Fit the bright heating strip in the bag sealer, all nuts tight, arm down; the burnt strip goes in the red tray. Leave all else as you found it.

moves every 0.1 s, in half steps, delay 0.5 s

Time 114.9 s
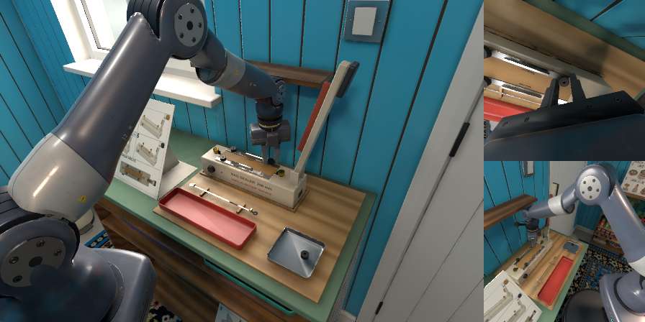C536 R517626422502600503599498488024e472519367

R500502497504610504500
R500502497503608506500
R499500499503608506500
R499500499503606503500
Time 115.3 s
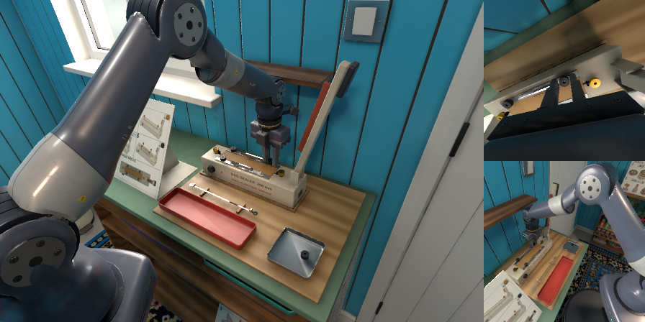C536 R517626422503600504558501419024e472518367

R500500500503608503500
R499500499504608504500
R499502499504600504500
R499502499501562501500
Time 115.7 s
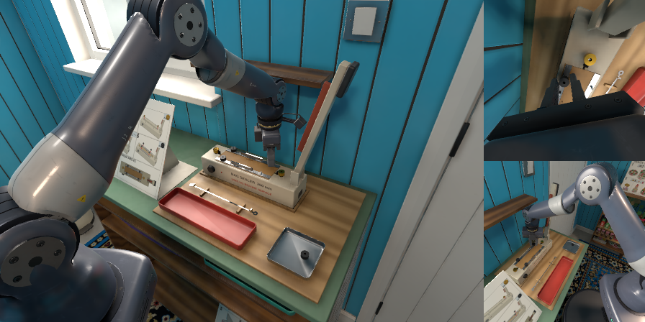C536 R517627422502600504479504402024e472518367

hold
R499500499500502500500
hold
R500500497500496500491
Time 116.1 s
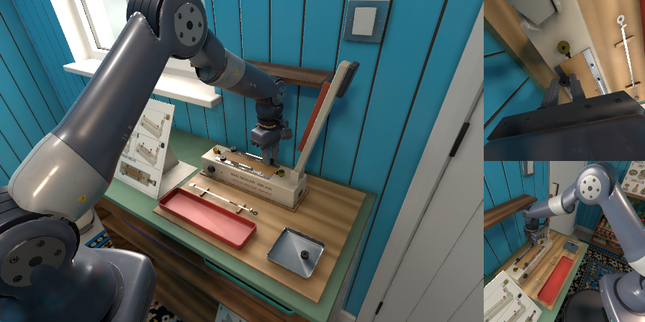C536 R517626422502600504415504448024e472518367

R500500497500482500500
R500500500499462499500
R499500499499432496500
R499500499499406496500
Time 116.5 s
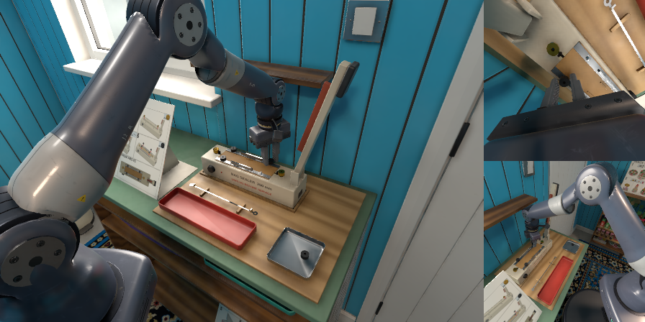C536 R517626422503600504411504456024e472518367

R499500499499394496500
R499500499497390497500
R499500499496392496500
R499500499497392494500
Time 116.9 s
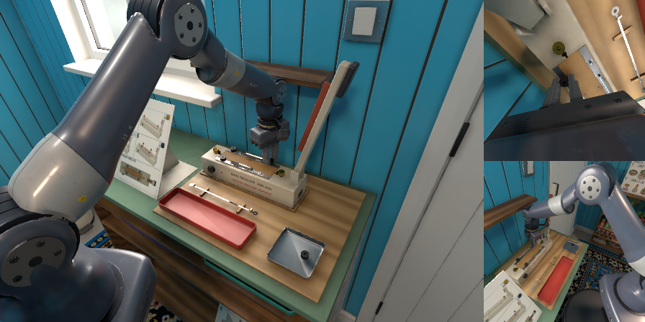C536 R517626422503600504428504431018e472518367

R499500499497390494500
R499500499497392497500
R500500497497394497500
R500500497497392494500
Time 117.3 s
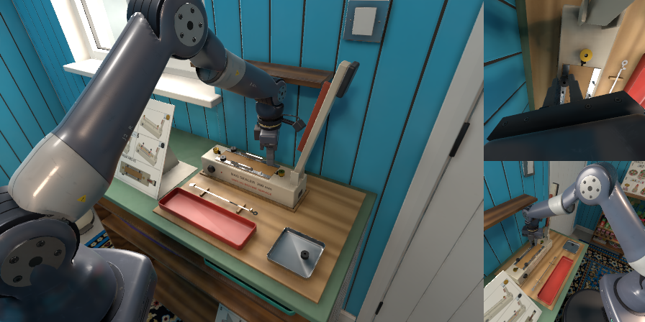C536 R517626422502600504501504400018e472518367

R500502497497392494500
R500502497496392496500
R500502497497392494500
R500502497497392494500
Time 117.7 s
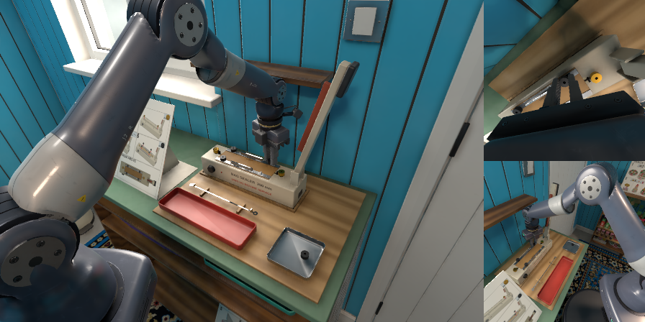C536 R517626422502600504575501434018e472518367

R500500497496392493500
R500500497497394494500
R500500497497394494500
R500500497499390493500
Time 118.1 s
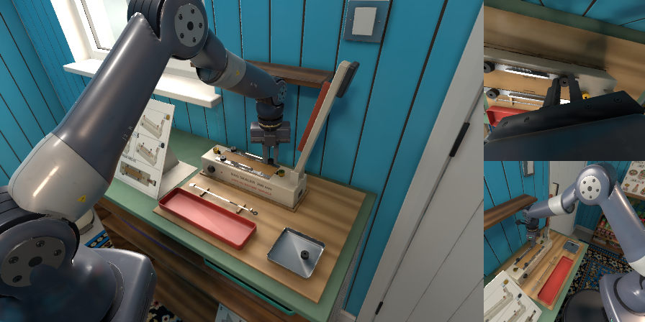C536 R517626422502600504599498510018e472518367

R500500497497392494500
R500500497497392494500
R500500497497392494500
R500500497499398496500
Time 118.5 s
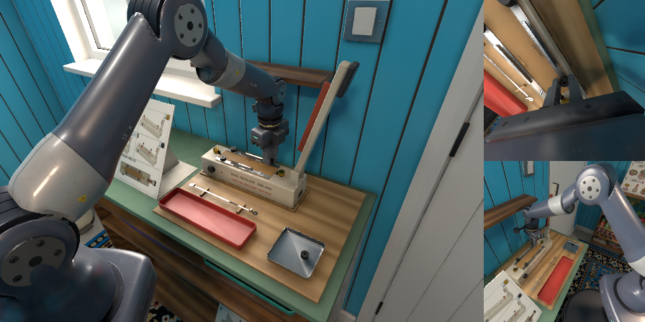C536 R517626422502600503560496580018e472518367

R501500499500438497500
R501500499499478499500
hold
hold
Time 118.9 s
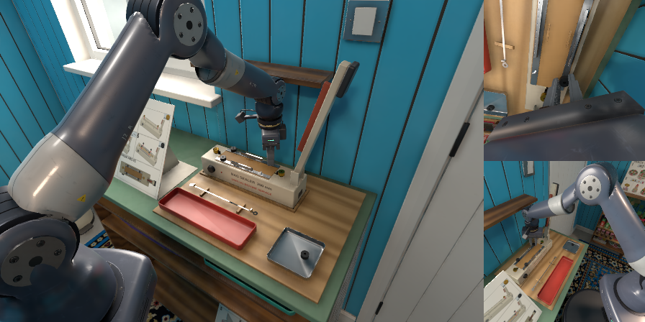C536 R517626422502600503482497598018e472518367

R501502499501518499506
R500502497503542500500
R499500499503572503500
R499500499501596504500
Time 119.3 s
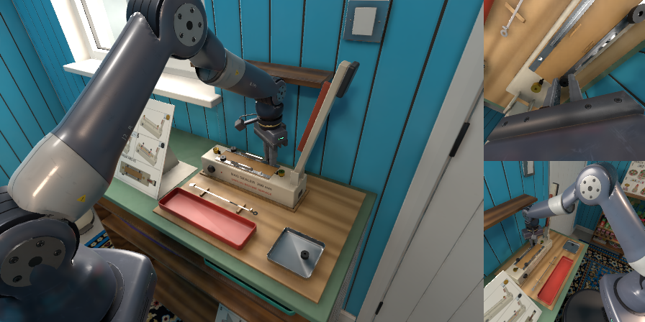C536 R517626422502600503455498589018e472518367

R499502499501606504500
R499502499503608503500
R499500499503608503500
R499500499504608504500
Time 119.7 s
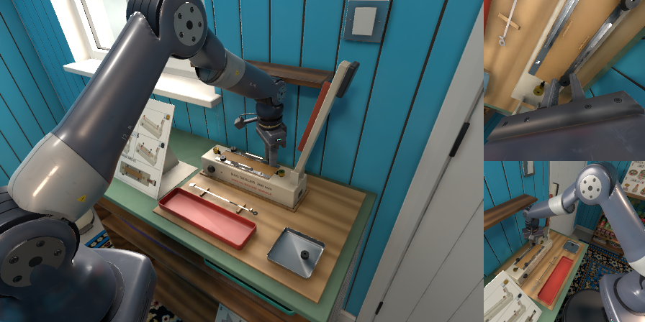C536 R517626422502600504485496599024e472518367

R499500499504608504500
R499500499501606504500
R499502499501608504500
R499502499504610504500
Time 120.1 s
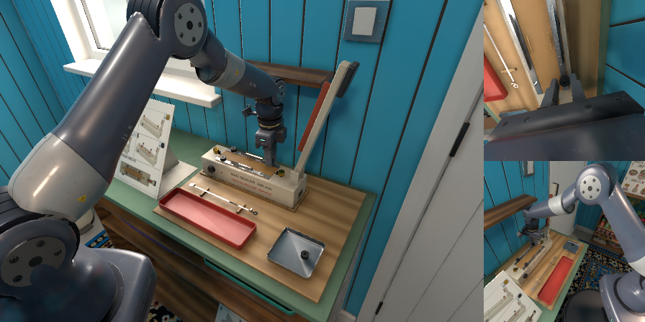C536 R517626422503600503561496579024e472518367

R499500499504608504500
R500500497503608503500
R501502499501608504500
R499502499504608504500
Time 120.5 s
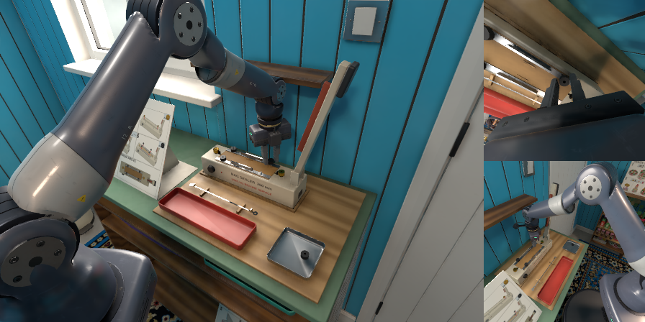C536 R517626422502600503600497509024e472518367

R499500499504608504500
R499500499504608504500
R499502499504608504500
R499502499501608504500
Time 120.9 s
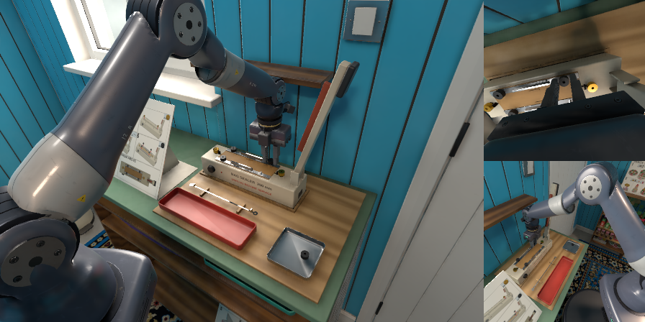C536 R517626422502600503574500433024e472518367

R499500499501608504500
R499500499504608504500
R500500500504608504500
R500500497503600503500
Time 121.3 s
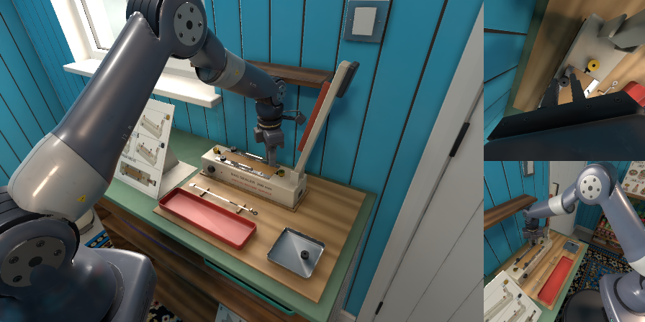C536 R517626422502600504500504400024e472518367

R500502497501562501500
R499500499500522500500
R499502499500504500500
hold
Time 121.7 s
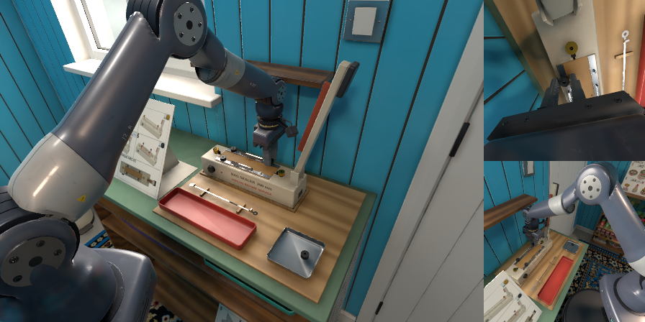C536 R517626422502600504427504432024e472518367

R499500499500496500491
R499500499500482500500
R499500499499462499500
R499500499500432497500
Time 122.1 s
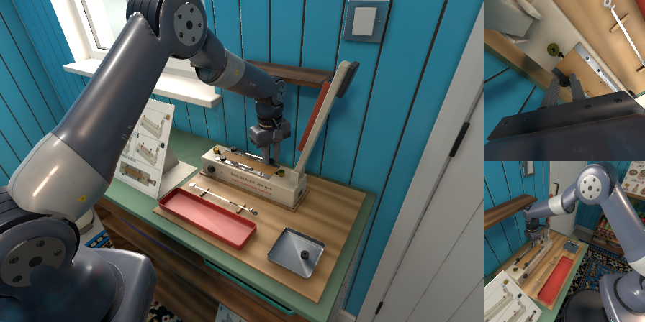C536 R517626422503600504410504456024e472518367

R499500499499406496500
R499500499497394494500
R499500499497390494500
R499500499497390497500
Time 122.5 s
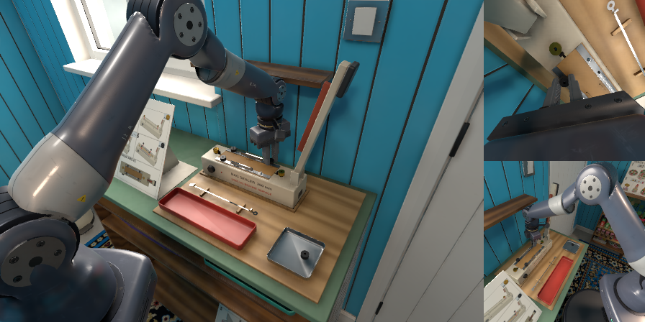C536 R517626422502600503418504443018e472518367

R499500499497392497500
R499500499497392494500
R500500497497392494500
R500500497496392496500
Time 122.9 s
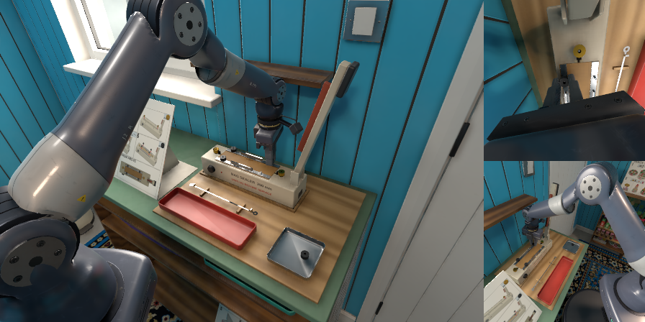C536 R517626422503600504481504402018e472518367

R499500496496392496500
R499500496497392494500
R499502496497390494500
R500502497496392496500
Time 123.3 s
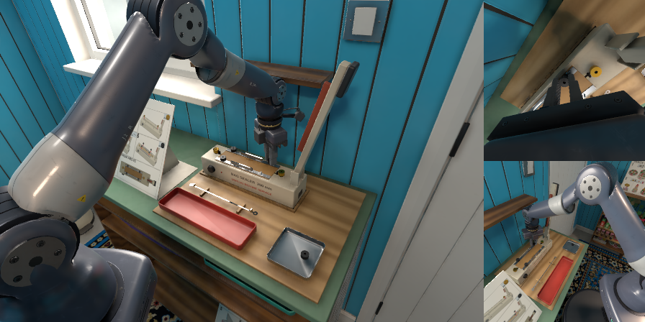C536 R517626422502600504559502419018e472518367

R500502497496392496500
R500502497497390494500
R500502497497392494500
R500502497497392491500
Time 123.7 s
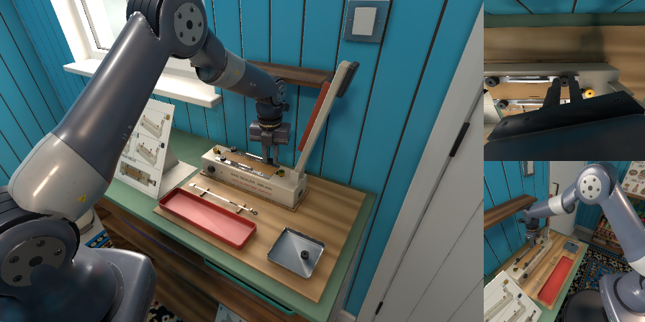C536 R517626422502600504599498489018e472518367

R500502497499394493500
R500500497497392494500
R500500497497392494500
R500500497497392494500
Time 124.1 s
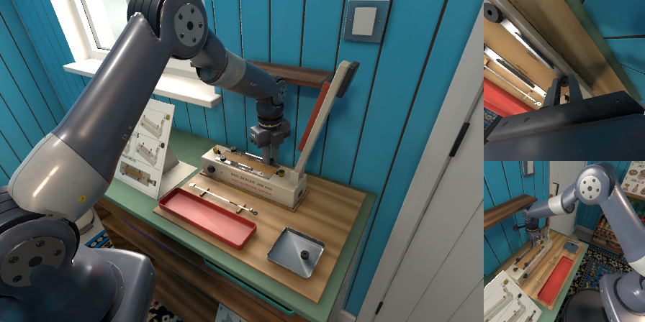C536 R517626422501600504575497567018e472518367

R500500497499400496500
R501500499499438496500
R501500499499478499500
hold
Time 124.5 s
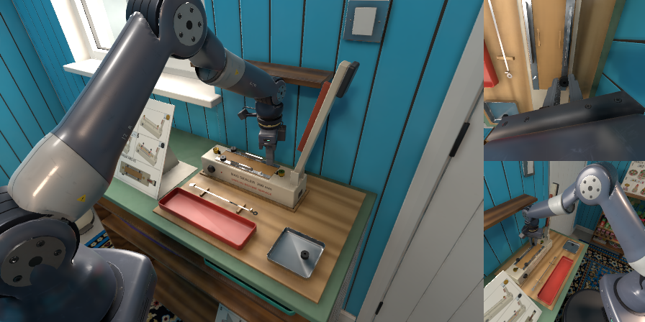C536 R517626422502600504502496600018e472518367

hold
R501502499501520499506
R501502499501542501500
R500500497503570503500
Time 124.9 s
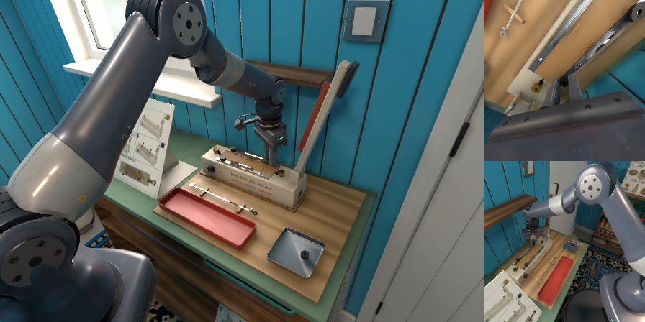C536 R517626422502600504455498589018e472518367

R499500499503596503500
R499500499503608503500
R499502499501606504500
R499502499503606506500
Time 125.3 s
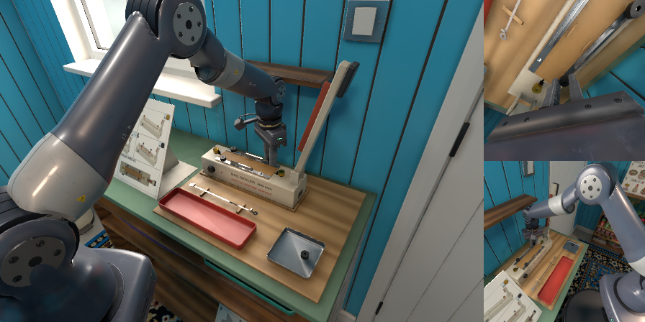C536 R517626422503600504469497595024e472518367

R499502499504608504500
R499500499503610503500
R499500499503608503500
R499500499504608504500
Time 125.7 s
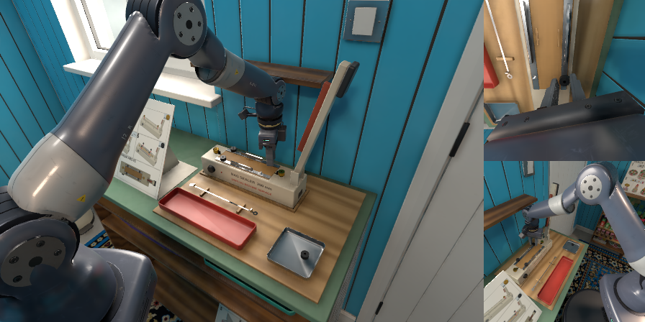C536 R517626422503600503544496590024e472518367

R499500499504608504500
R499502499503608506500
R499502499503608506500
R500500497503608503500
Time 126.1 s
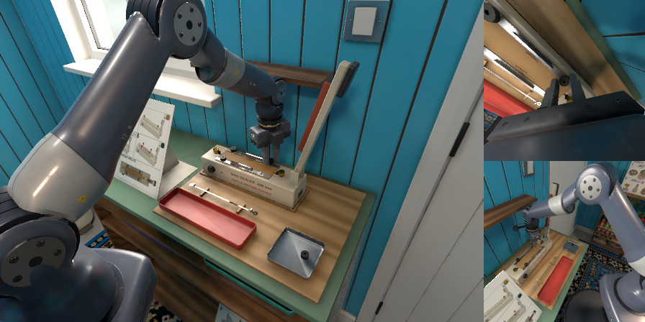C536 R517626422503600503596496529024e472518367

R499500499503608503500
R499502499504608504500
R500502500504608504500
R499500499503608506500
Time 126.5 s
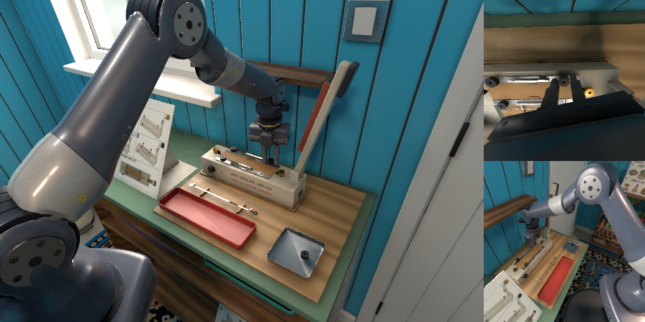C536 R517626422502600504586500449024e472518367

R499500499503608506500
R500500497503608503500
R500502497503608503500
R499502499504608504500
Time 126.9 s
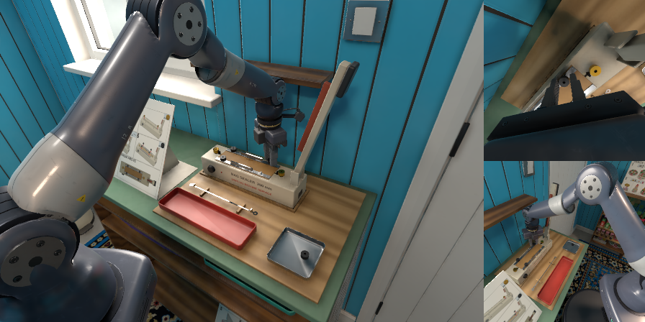C536 R517626422503600504520503402024e472518367

R499500499503600503500
R499500499501562501500
hold
hold
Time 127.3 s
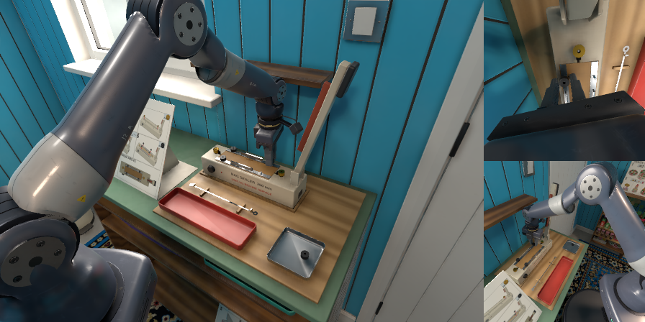C536 R517626422502600504442504419024e472518367

R499500499500500500500
hold
hold
R501502499500482500492
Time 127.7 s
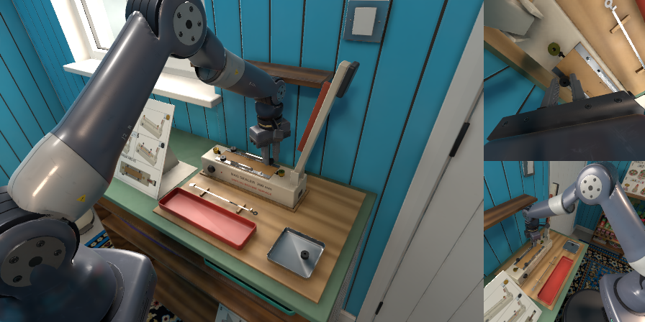C536 R517626422503600504411504455024e472518367

R501502499499460499500
R499502499497430497500
R499500499499404496500
R499500499499394496500
R499500499499392496497
R499500499496390496500
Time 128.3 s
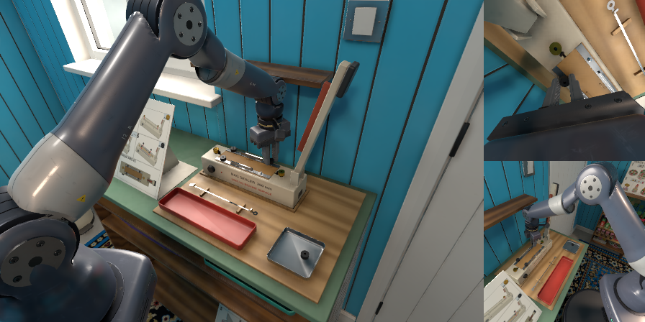C536 R517626422502600504418504443018e472518367

R499500499496392496500
R499502499497392497500
R500502497499392496500
R500502497497392494500
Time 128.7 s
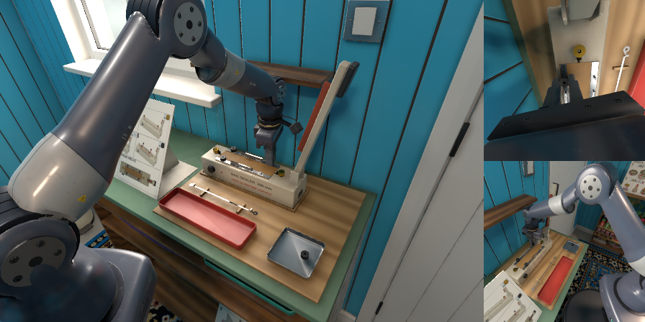C536 R517626422502600504481505402018e472518367

R500502497497394494500
R500502497496394496500
R500502497496392496500
R500502497497392494500
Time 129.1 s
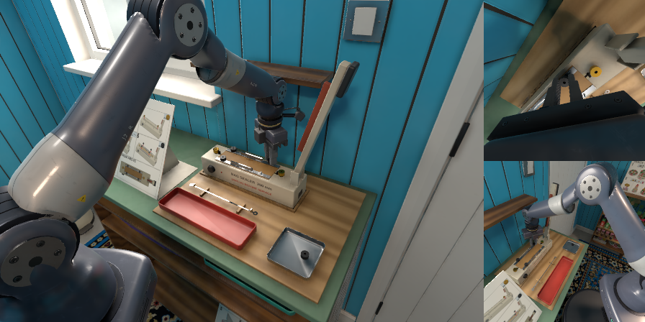C536 R517626422502600504560502420018e472518367

R500502497497392494500
R500500497497392494500
R500500497497392494500
R500500497497392494500
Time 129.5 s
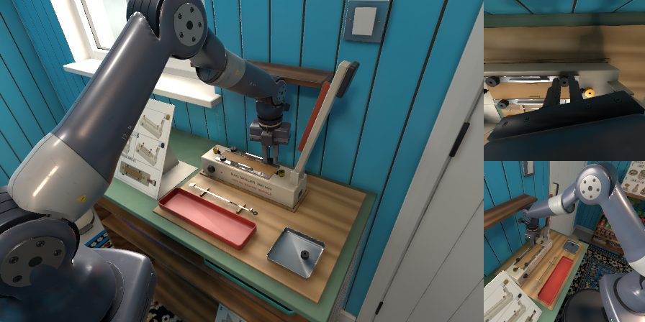C536 R517626422502600504599499490018e472518367

R502500496497394494500
R502500496499390493500
R501500499499392493500
R501500499497392494500
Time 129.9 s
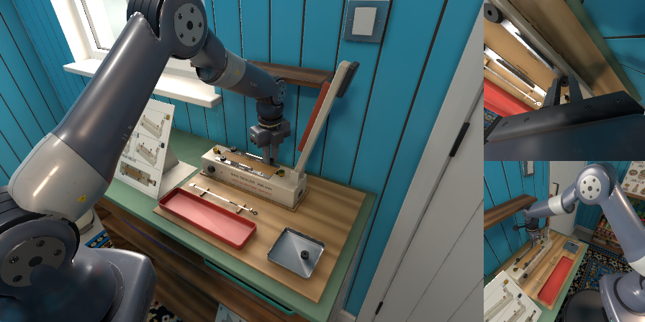C536 R517626422501600504575496566018e472518367

R501500499497398494500
R501502499499440496500
R501502499500480497500
hold
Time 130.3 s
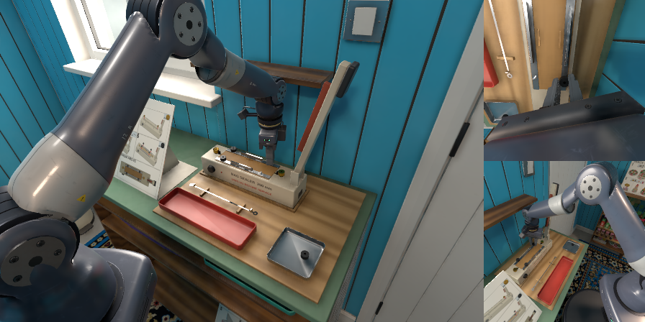C536 R517626422502600504502496600018e472518367

hold
R501502499500520500506
R501502499501542501500
R501502499503572503500
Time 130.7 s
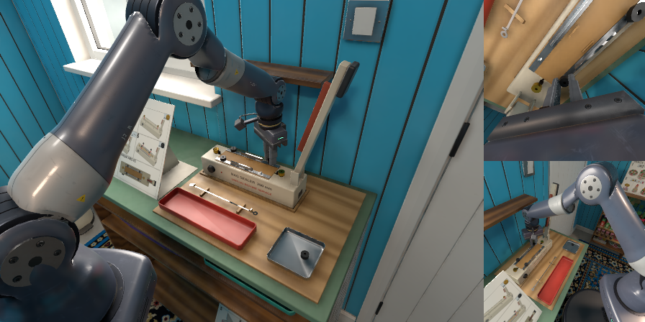C536 R517626422502600504455498589018e472518367

R499500499503596503500
R499500499503606503500
R499500499503610503500
R499500499503610506500
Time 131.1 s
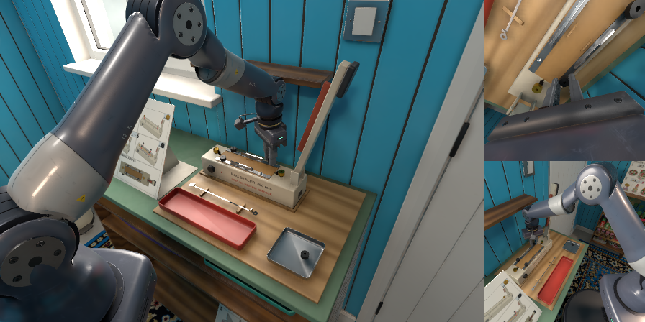C536 R517626422502600504468497595024e472518367

R499500499503608506500
R499502499503608503500
R499502499503608503500
R499500499504608504500
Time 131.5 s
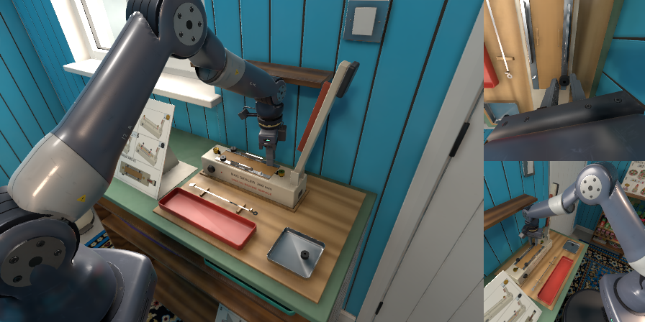C536 R518626422503600504545496589024e472518367

R499500499503610506500
R499500499501608504500
R499502499503610503500
R500502500504610504500
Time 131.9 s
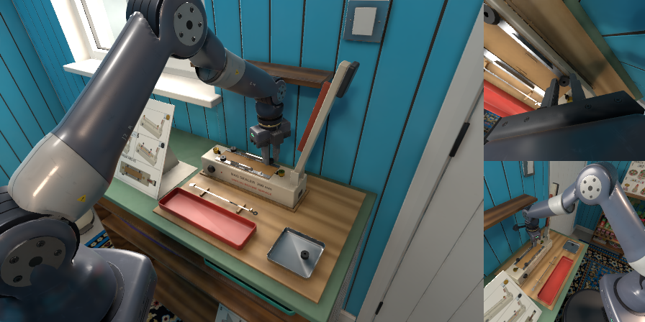C536 R517626422503600503596496527024e472518367

R499500499504608504500
R500500497504610504500
R499500499504612504500
R499502499503610506500
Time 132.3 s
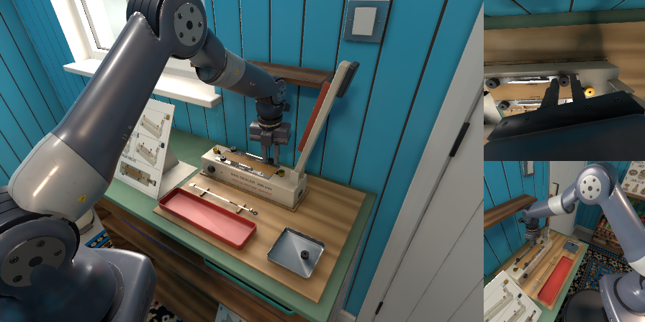C536 R517626422503600503584500446024e472518367

R499502499501602504500
R500502497501562501500
hold
R499500499500504500500
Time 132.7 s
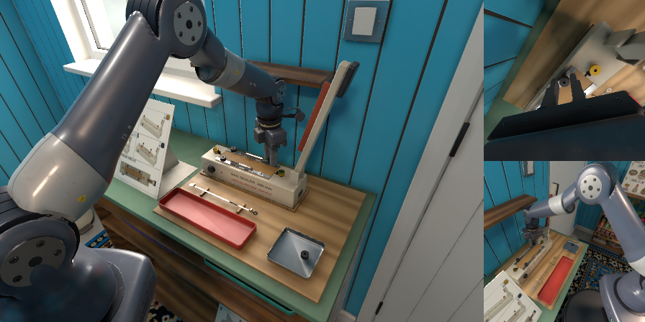C536 R517626422502600504517504402024e472518367

hold
hold
R499500499500482500492
R499500499499458499500
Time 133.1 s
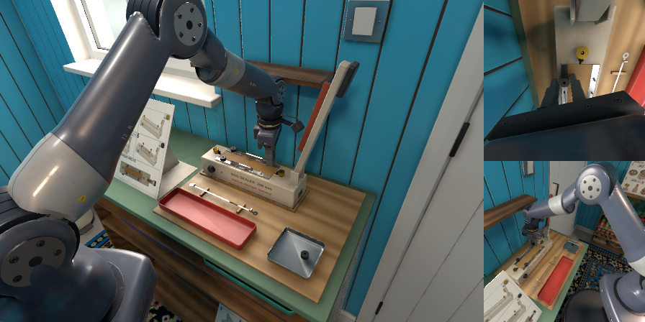C536 R517626422502600504469504405024e472518367

R500500497499428496500
R500500497499400496500
R500500497497388497497
R500500497496384496500
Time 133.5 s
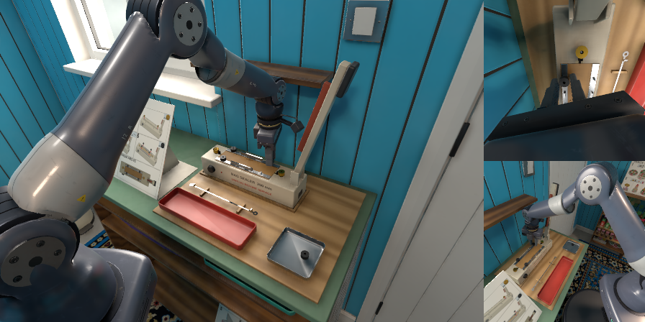C536 R517626422502600504473504404019e472518367

R500502497497386494500
R500502497497386494500
R500502497497386494500
R500502497497386494500
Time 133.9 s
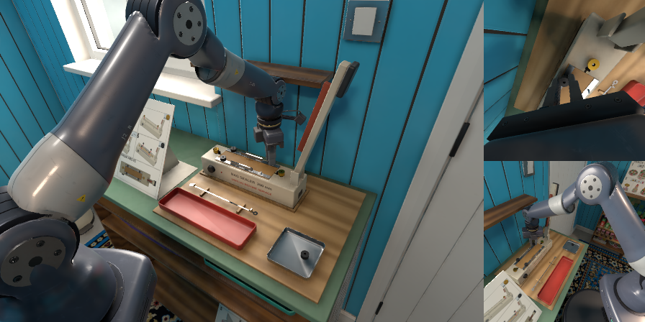C536 R517626422502600504541503409018e472518367

R500502497497386494500
R499502499495386494500
R499502499495386494500
R501502499497386494500
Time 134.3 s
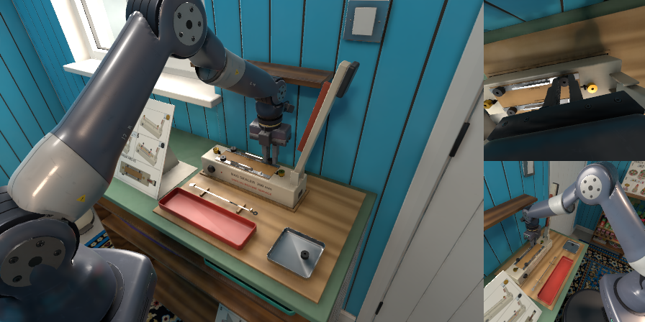C536 R517626422502600504596499472018e472518367

R501502499499386496500
R500502497497386494500
R501502499497386494500
R501502499497386494500
